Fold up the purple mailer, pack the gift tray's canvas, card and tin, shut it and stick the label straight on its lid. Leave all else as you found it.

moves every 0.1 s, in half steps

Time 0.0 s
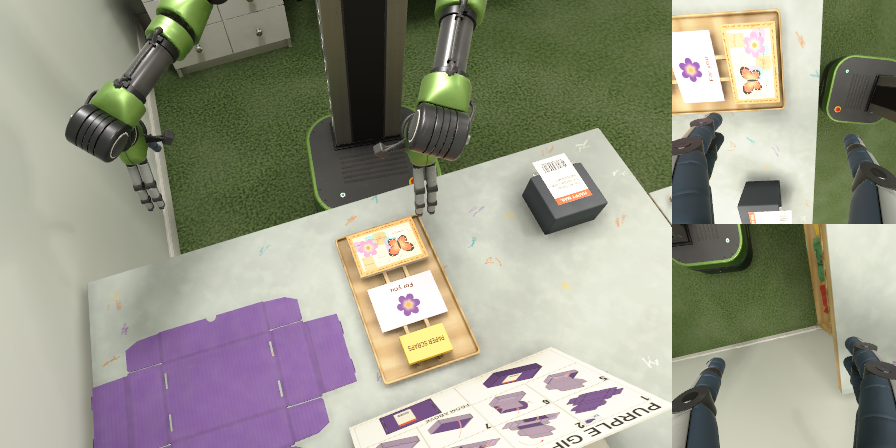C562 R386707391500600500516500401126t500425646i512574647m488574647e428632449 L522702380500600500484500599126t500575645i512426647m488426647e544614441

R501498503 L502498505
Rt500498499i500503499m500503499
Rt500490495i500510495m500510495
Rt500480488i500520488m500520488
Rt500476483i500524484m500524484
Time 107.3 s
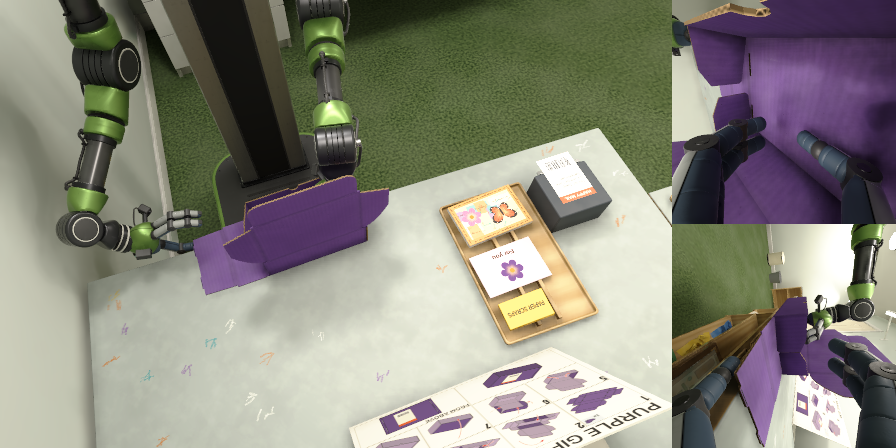C562 R403735370597517520516402506096t500443646i512556647m488556647e367673437 L464738371442572461569568524033t500523644i512473646m488473647e476673473

Lt500515503
R500498500 L497508501500500500500t500516503
R498488499 Lt500517503
R496474499 Lt500518504
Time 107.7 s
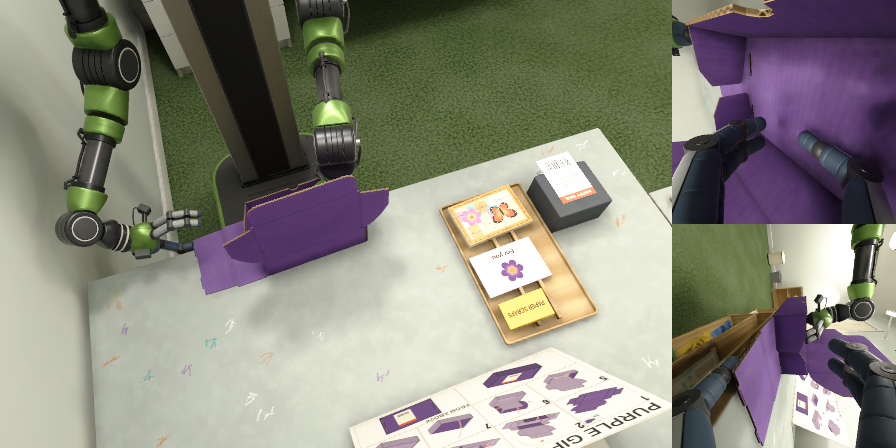C562 R403734370597517520517402506096t500443646i512556647m488556647e367673437 L464737371443572461569568524034t500524644i512473646m488473647e476673473

R498458499 Lt500519504
R504444495497500501500 Lt500519504
R517436489499500504500 Lt500520503
R528432480498500506500 Lt500521503
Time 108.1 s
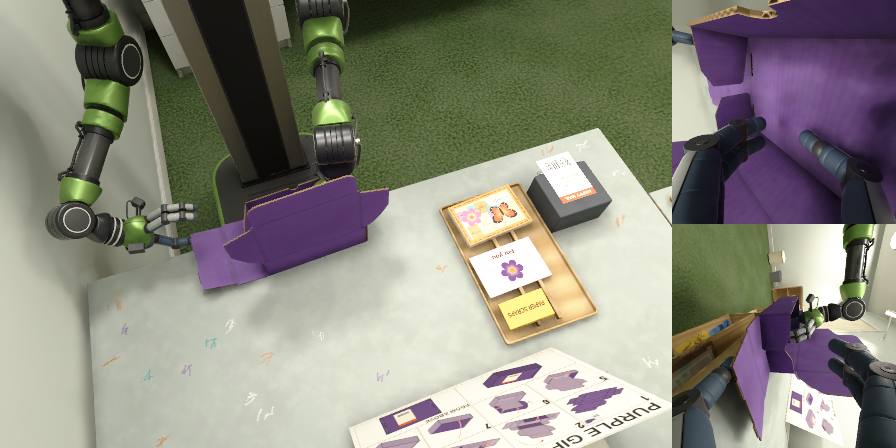C562 R404725369596519519518402506096t500442645i512556647m488556647e368673440 L463737371443572461569568524036t500525645i512473646m488473647e476673473

R544434477
R555438481 Lt500522502
R567452491t500502500 Lt500523502
R573466502501500496500
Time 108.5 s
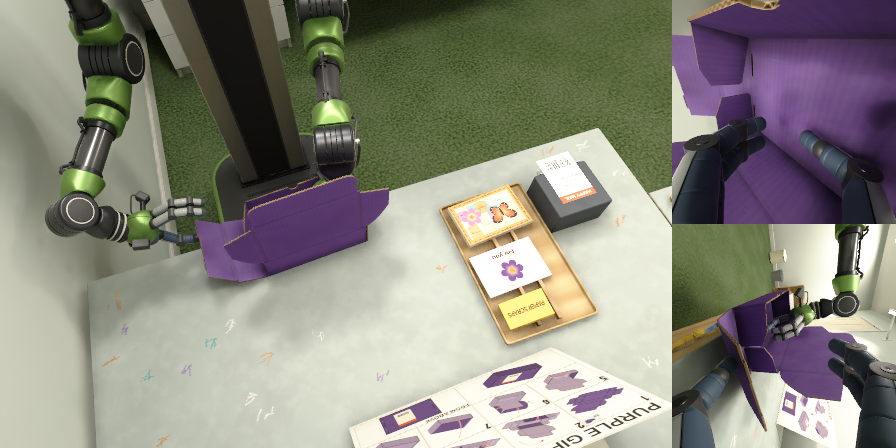C562 R412716366596521519520402507098t500440645i512556647m488556647e369673441 L463737371443572461569568524036t500526645i512473646m488473647e476673473

R576484514504500489500t500504501 Lt500524502
R572500519505500480500t500504501
R563514520508500471500t500504501 Lt500524502
R551524518513500462500
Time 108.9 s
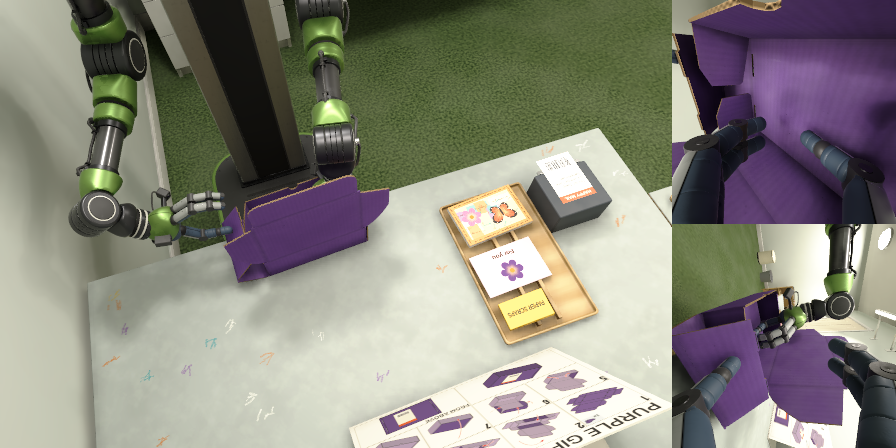C562 R423715369597510520510401504095t500444646i512556647m488556647e370673442 L463737371443572461569568524037t500527645i512473646m488473647e476673473

R534530512516500455500 Lt500525502
R519532507517500451500
R509526503513502462500t500496500 Lt500526502
R506514502508502477500t500496500
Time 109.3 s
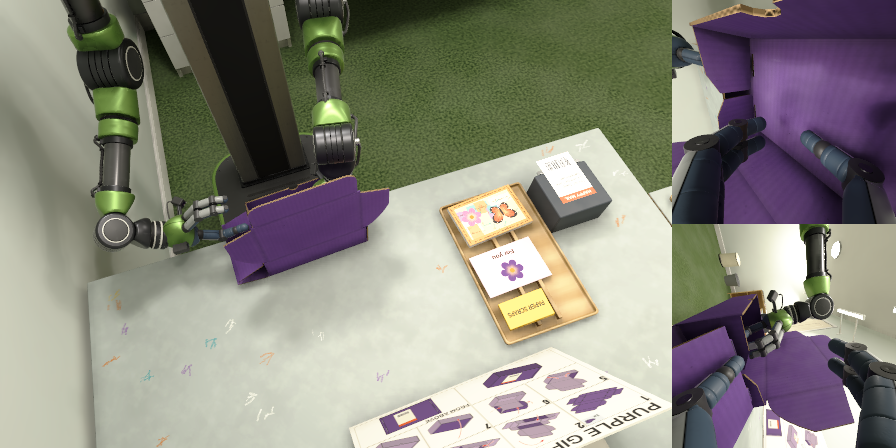C562 R427719370597485520485401495092t500447646i512556647m488556647e370673435 L463737371443572461569568524037t500527645i512473646m488473647e476673473

Rt500496499 L501516504t500527502
R502502501t500496499
Rt500495499 Lt500528501
hold
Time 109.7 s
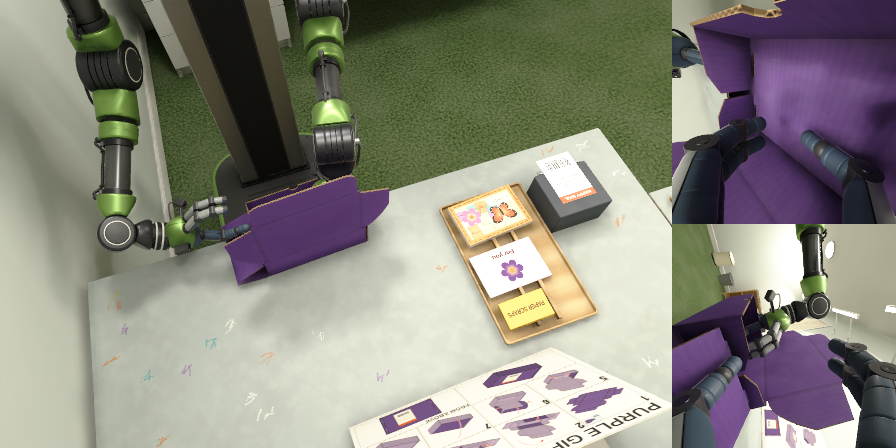C562 R427720370597483519483402495095t500444646i512556647m488556647e370672434 L463737371443572460569568524038t500527645i512473646m488473647e476673473

Lt500528501
Rt500497499 Lt500528501
Lt500529501
R499496497499500502500
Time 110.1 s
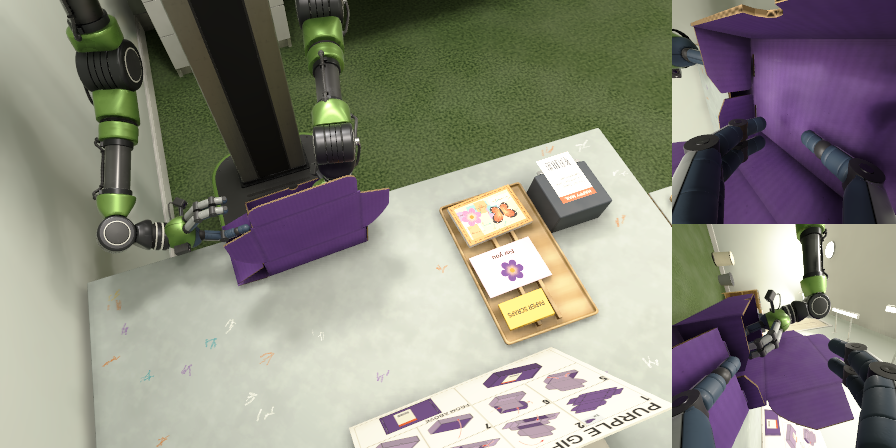C562 R427720370597483519483402495096t500443645i512556647m488556647e370672434 L463737371443572460569569524038t500528645i512473646m488473647e476673473

R488484492497498508500
R473472486495498515500t500498500
R453468482492498523500 Lt500530501
R438474483490500528500
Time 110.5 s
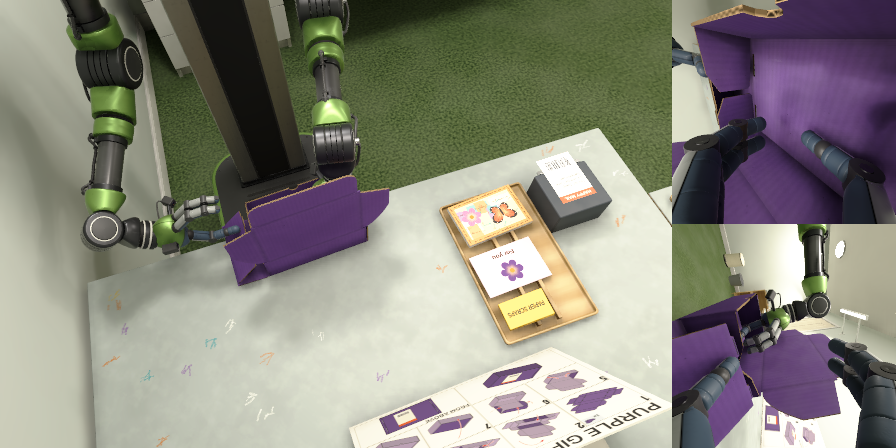C562 R422716368598492521492400498097t500441645i512556647m488556647e369673436 L463737370442572460569569524038t500528645i512473646m488473647e476673473

R426492487489500530500
R423516496491500526500 Lt500531501
R430546512493500519500t500500501
R448568522t500502501
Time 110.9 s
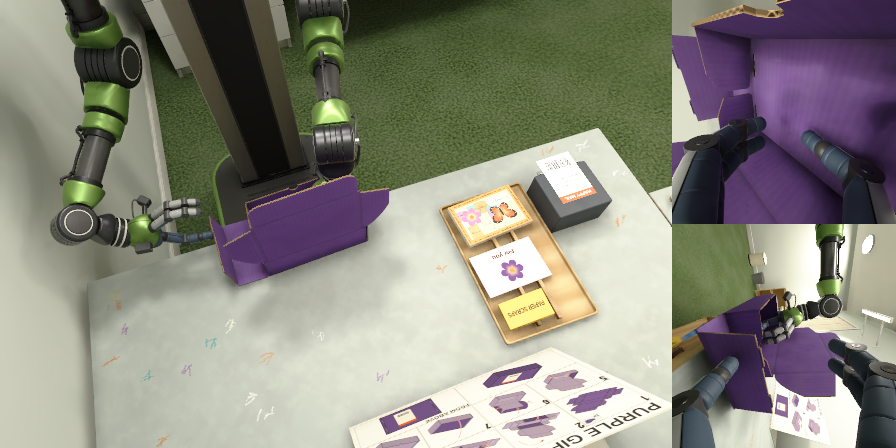C562 R409719368598507520506400502098t500441645i512556647m488556647e368673438 L463736370442572460569569524038t500528645i512473646m488473647e476673473

R472580526t500502500
R495576521501498498500t500502500 Lt500531500
R511558517
R518538510501500496500
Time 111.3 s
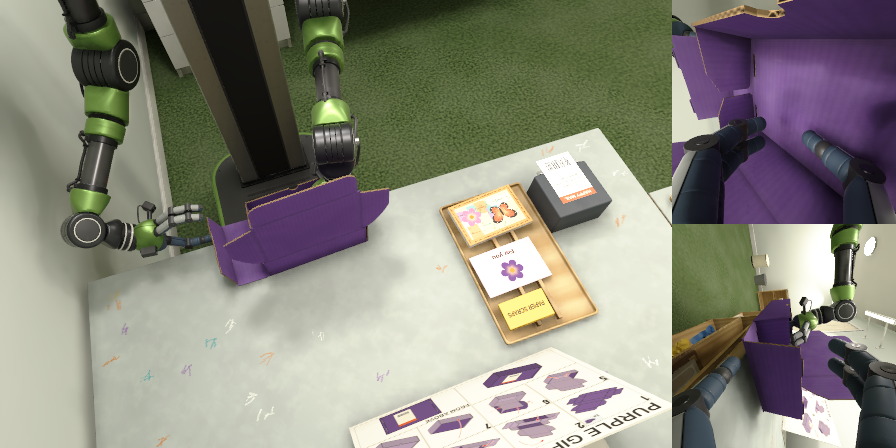C562 R408731371598506521505400502096t500443646i512556647m488556647e367673436 L463736370442572460569569524039t500529645i512473646m488473647e476673473

R514520507 Lt500531500
R509508503
Lt500531500
hold
hold
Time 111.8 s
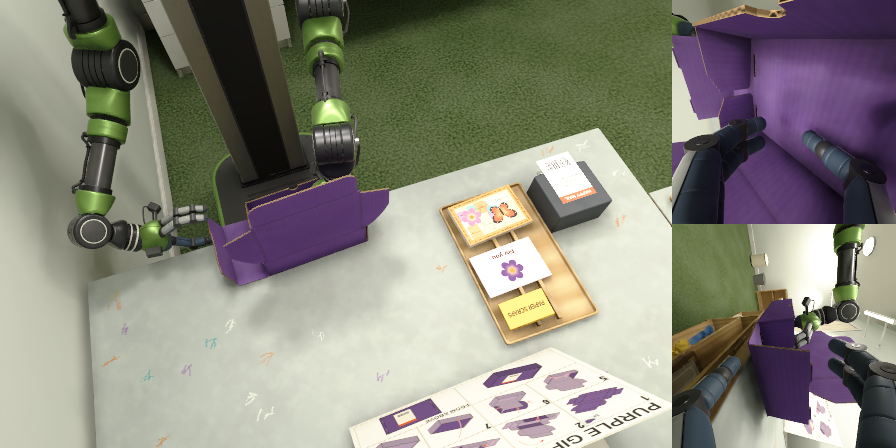C562 R409732372598505521505400502096t500443646i512556647m488556647e367673436 L463736370442572460569569524039t500529645i512473646m488473647e476673473

hold
hold
R504500499
R505500498
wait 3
